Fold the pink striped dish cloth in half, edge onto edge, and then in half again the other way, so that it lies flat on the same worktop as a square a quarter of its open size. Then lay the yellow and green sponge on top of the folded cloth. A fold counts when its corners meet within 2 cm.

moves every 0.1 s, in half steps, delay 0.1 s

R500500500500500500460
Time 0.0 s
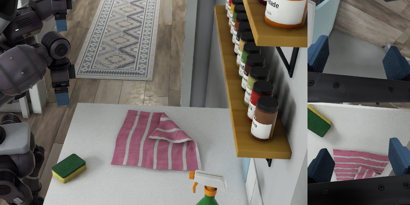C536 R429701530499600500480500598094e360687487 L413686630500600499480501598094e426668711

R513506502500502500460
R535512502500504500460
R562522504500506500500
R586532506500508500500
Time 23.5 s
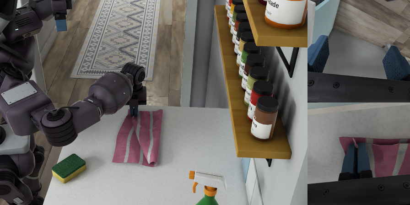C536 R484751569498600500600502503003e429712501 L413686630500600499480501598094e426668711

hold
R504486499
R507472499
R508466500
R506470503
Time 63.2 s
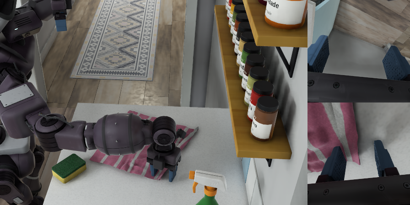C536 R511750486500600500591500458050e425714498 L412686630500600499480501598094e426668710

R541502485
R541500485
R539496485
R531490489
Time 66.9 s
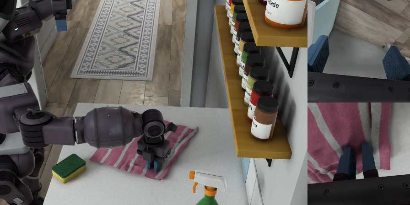C536 R503752496503600498588496452014e415706493 L413686630500600499480501598094e426668710

R500506500
R501504499500498500513
R507504496
R513504493500500500525
R514504492
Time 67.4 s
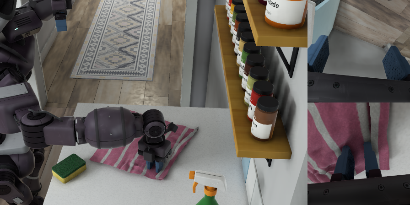C536 R505752496503600498588497453034e416707493 L413686630500600499480501598094e426668711

R514504492500500500518
R514502492
R514502492500500500513
R514502492
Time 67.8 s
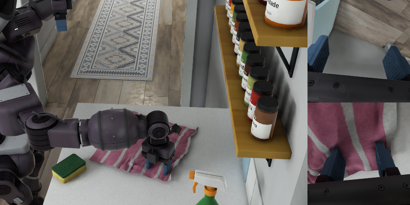C536 R507752494502600499588497453059e419710494 L413686630500600499480501598094e426668710

R514502492499500499513
R514502492
R511502495
hold
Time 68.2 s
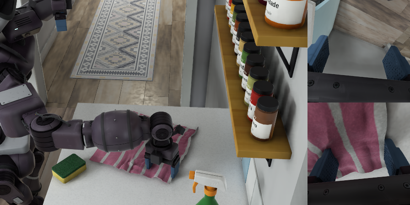C536 R510752493503600498588497453078e422712496 L413686630500600499480501598094e426668710

hold
hold
R500480500
R493456501500498500490
R474432508501498499460
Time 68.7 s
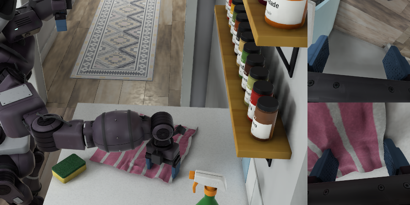C536 R510750493502600498588497453078e422712496 L413686630500600499480501598094e426668710

R452426513501496501460
R426442521501496501460
R406468529501494501461
R395484534
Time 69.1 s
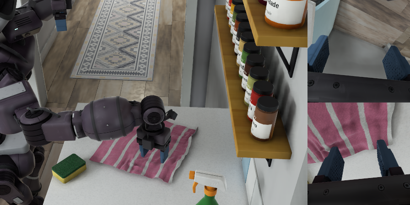C536 R501737495503600499589497455051e413702493 L413686630500600499480501598094e426668710

R392490534500496503500e397380510
R390496533503496503500e402404516
R390500530503496503500
R390500530503496503500
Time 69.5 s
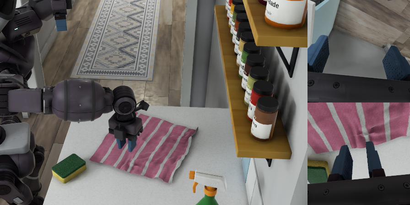C536 R479734502502600499591498458026e391677494 L413686630500600499480501598094e426668711

R395502532
R412520526501496501500e426482504
R435538518501496501500e449506493
R464544509503496503500
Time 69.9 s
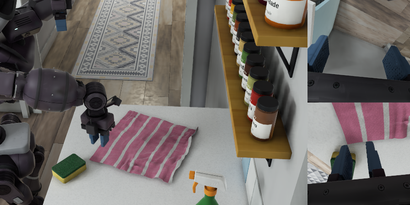C536 R457734509501600499592499461026e372666498 L412686630500600499480501598094e426668710

R487536504
R497520503
R497508500
hold
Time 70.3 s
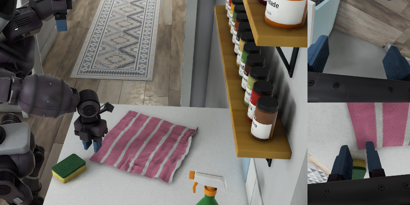C536 R452742510500600500593500463026e370667497 L413686630500600499480501598094e426668710

hold
R503502500
R501514499
R500526497500502500500
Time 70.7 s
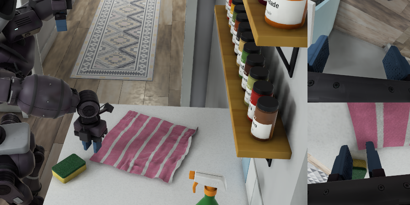C536 R452742510500600500593500463026e370667497 L413686630500600499480501598094e426668710

R500530497
R502528496500504500500
R502524496
R500520497
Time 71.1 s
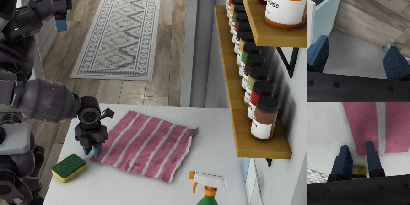C536 R452748509500600500592500461026e372668496 L413686630500600499480501598094e426668710

R501516499
R500512500
R500508500
R500508500
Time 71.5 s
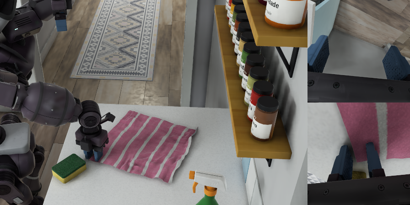C536 R452751509500600500592500461026e373668496 L413686630500600499480501598094e426668710

R500506500499500501500
hold
hold
R500504500501500501493
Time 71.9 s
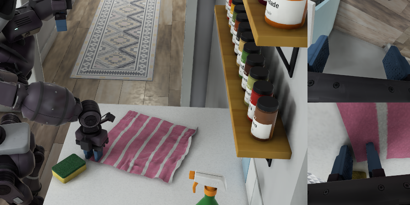C536 R452751509500600499592499461026e374668496 L413686630500600499480501598094e426668711

R501504499
R504504499500500500487
R506504497
R506504497501500501495
R506504497
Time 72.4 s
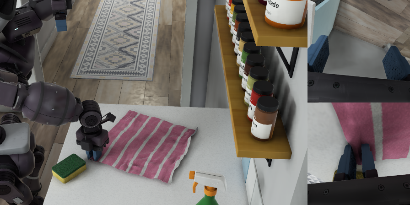C536 R453751509500600499592499460013e374668496 L413686630500600499480501598094e426668710

R506504497501500501495
R506506497
R506506497
R506504497
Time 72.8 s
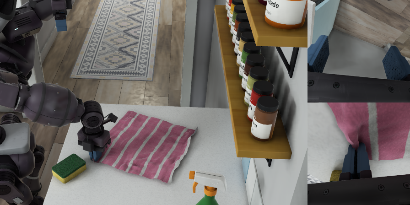C536 R454751508500600500592500460002e375669496 L413686630500600499480501598094e426668710

hold
hold
hold
R516486499
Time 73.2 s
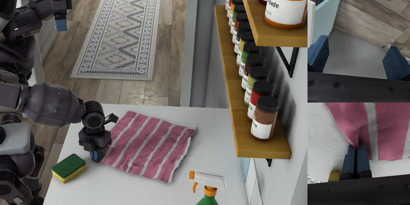C536 R455751508500600500592500460002e376669495 L413686630500600499480501598094e426668710

R531468498
R547446497
R555430497499502499500
R562424496
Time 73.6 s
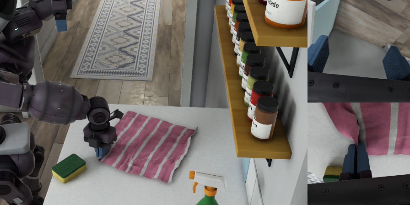C536 R461745507499600500592500460002e379671495 L413686630500600499480501598094e426668710

R567426492
R574434488501502499500e560544487
R580442485
R585462476
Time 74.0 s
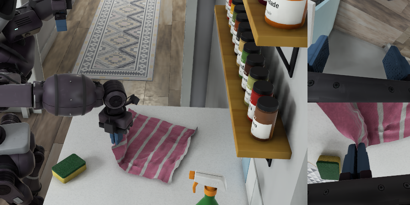C536 R475729506500600500591500459002e389677493 L413686630500600499480501598094e426668710

R591486468
R587518461499502499500
R579544458
R566556459499502499500
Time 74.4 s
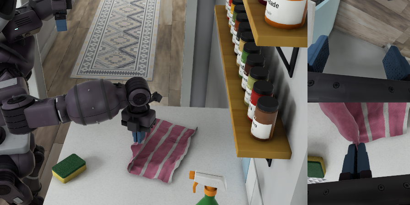C536 R493726499500600501591500458002e408694492 L413686630500600499480501598094e426668710

R555560462
R543554467
R532542478
R517522489
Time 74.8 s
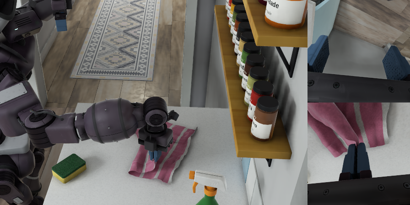C536 R505738492500600501590500457002e420708495 L413686630500600499480501598094e426668710

hold
hold
R500502500
hold
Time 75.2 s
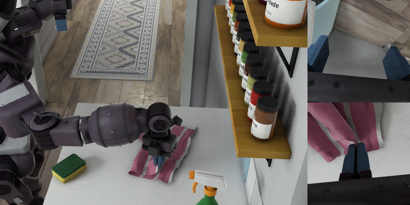C536 R507740490501600501590499457002e422710496 L413686630500600499480501598094e426668710

hold
hold
R509512489
R519526479500498500500
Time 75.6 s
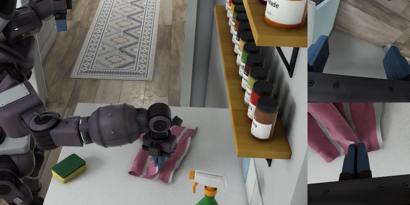C536 R507740490501600500590500457002e422710496 L413686630500600499480501598094e426668710

R523538475
R522536476499496501500
R516530482
R513522488499498501534
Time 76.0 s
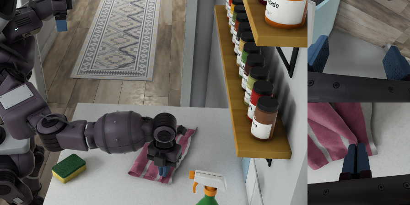C536 R511747486500600501591500459002e427715499 L413686630500600499480501598094e426668710

R509514492
R507506499
R503500500
R503498497
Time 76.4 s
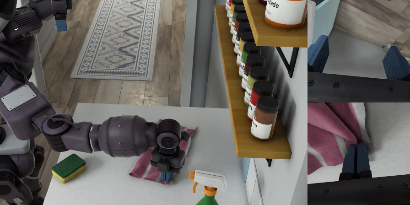C536 R514751484499600500591501459002e430717501 L413686630500600499480501598094e426668710

R512500492
R521500491
R530502488
R531498484
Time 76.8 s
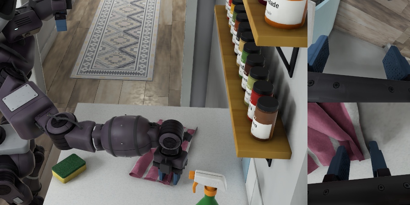C536 R516750483499600500591501460036e433717505 L413686630500600499480501598094e426668710

R530490485500500497500
R524480488
R513470493
R504464502499500501490
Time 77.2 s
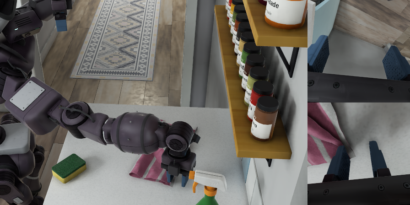C536 R522748480500600501592500460036e444713516 L413686630500600499480501598094e426668710

R496464510499496501500
R490468524500494500500
R482470528500492500500
R475474540500488500500
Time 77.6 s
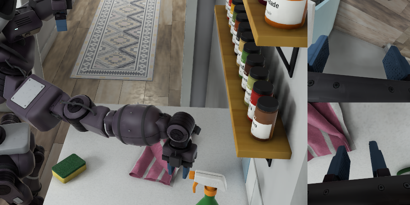C536 R522741482500600500592500462029e443711516 L413686630500600499480501598094e426668710

R468480556500482500500e442500439
R463486563500480500500e443494446
R457488574501476501500
R450488587501472501500
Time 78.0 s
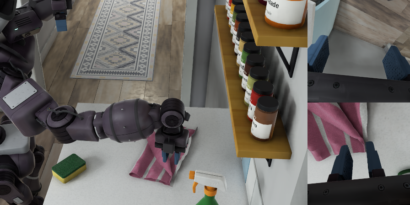C536 R516736493500600499596500473026e432711504 L413686630500600499480501598094e426668710

R446492594501470501500
R445494596501468501500
R445494596501468501500
R446494594501468501500
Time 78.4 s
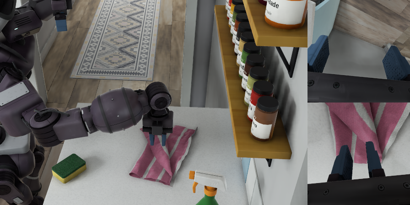C536 R505734511500600499600500494026e421707496 L413686630500600499480501598094e426668711

R446498594501468501500
R447506592501468501500
R454518580501470501500
R463530563501470501500
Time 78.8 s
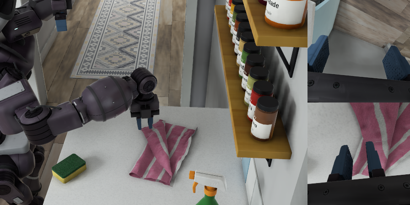C536 R494734531500600499598500518026e416703494 L413686630500600499480501598094e426668710

R476534539501474501500
R488534520501482501500
R497522506
hold
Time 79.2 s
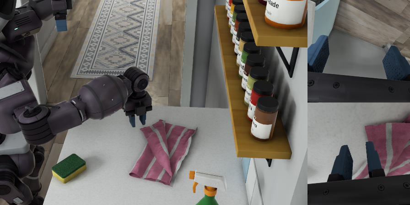C536 R488740540500600499594501535026e415703493 L413686630500600499480501598094e426668710

R500500500
hold
R500500500500498500500
R507512502
R515526505501496499500
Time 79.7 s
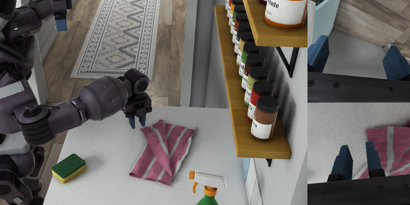C536 R488741540499600500593501536026e415703493 L413686630500600499480501598094e426668711

R521532505501494499500
R521530505500494500500
R518526505500494500500
R516522502
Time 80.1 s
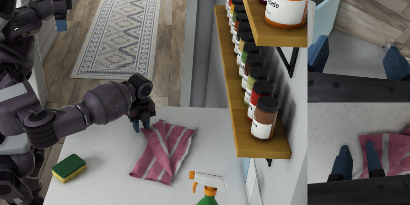C536 R492747541500600500592500540026e418708494 L413686630500600499480501598094e426668711

R508518500499498499500
R504514502
R501510501
R500508500
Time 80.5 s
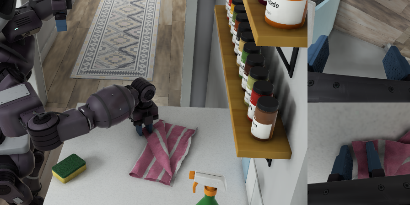C536 R494751542500600500591500542026e420710495 L413686630500600499480501598094e426668710

R499508499
hold
hold
R500506500501500501493
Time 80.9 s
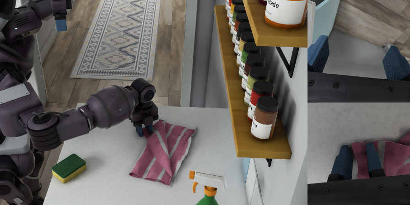C536 R494752542501600500591499541026e420710495 L412686630500600499480501598094e426668711

R503506500
R504506502499500501487
R506506503
R506504503499500501485
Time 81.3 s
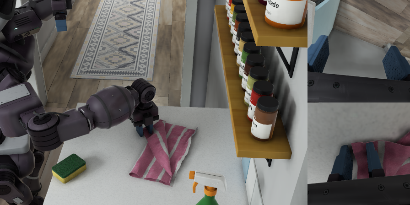C536 R494752542501600501591499541023e420711495 L413686630500600499480501598094e426668711

R506506500
R506506500500500500495
R506504503
R506504503
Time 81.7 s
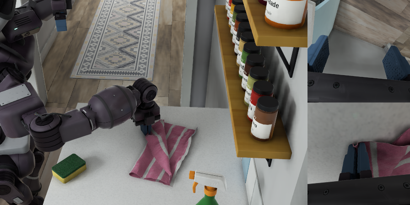C536 R496752542501600501591499541002e422712496 L413686630500600499480501598094e426668711

R506506503
R504506502
hold
R503504500
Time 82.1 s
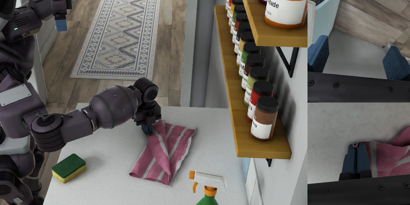C536 R497752543501600501591499542002e422713496 L412686630500600499480501598094e426668711

hold
hold
R510484499500506500500
R523464498499514501500
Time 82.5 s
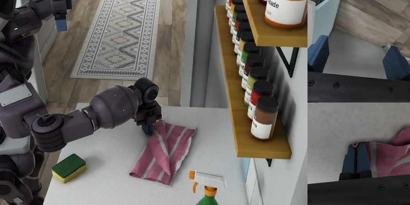C536 R497751543500600501591499541002e423713497 L413686630500600499480501598094e426668711

R537440498499530501500
R545424498500544500500
R558420497500550500500
R568430496500550500500
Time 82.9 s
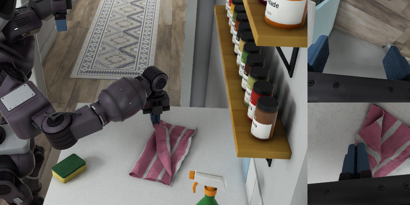C536 R505738542500600500598500518002e430715502 L413686630500600499480501598094e426668710

R579462496500550500500e557486559
R588498493499550499500e551476559
R581532495499550499500e543490553
R565554496499548499500
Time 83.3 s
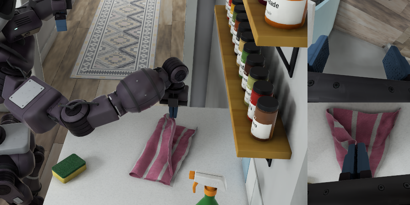C536 R522732542499600500598501481002e442713515 L413686630500600499480501598094e426668710

R548558495499536499500
R533546496500522497500
R516526499501510499500
hold
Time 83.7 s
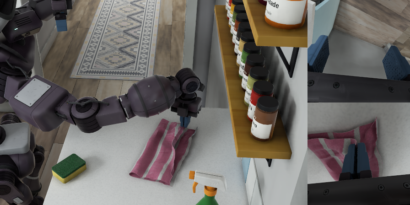C536 R531742541500600500591500459002e448715522 L413686630500600499480501598094e426668710

hold
hold
hold
hold
hold
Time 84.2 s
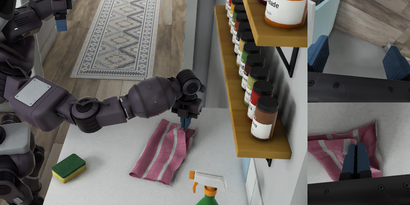C536 R532743541500600500591500459002e449716523 L413686630500600499480501598094e426668711

hold
R509512497
R517524498500498500500
R518530499
R518528499499498499500
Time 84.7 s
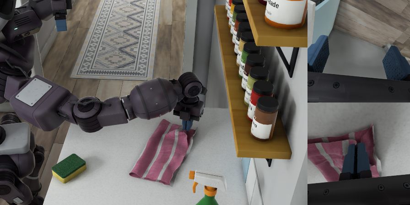C536 R534746541499600500591501460002e450716524 L413686630500600499480501598094e426668711

R514522497499496499500
R509516497500496500534
R506510497
R504504499
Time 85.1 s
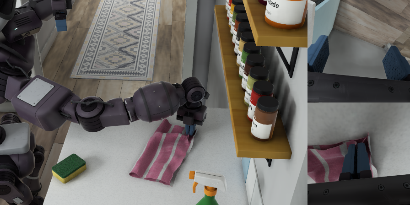C536 R536750540500600500592500462002e451718527 L413686630500600499480501598094e426668710

R504500499
R504500499
R511500495
R520500492
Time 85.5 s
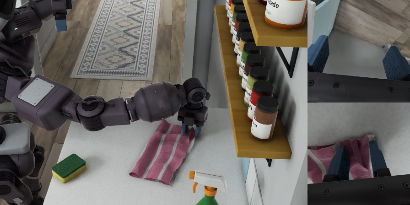C536 R537750540500600500592500462036e452718528 L413686630500600499480501598094e426668711

R530500488
R533498485
R531488487
R526478489
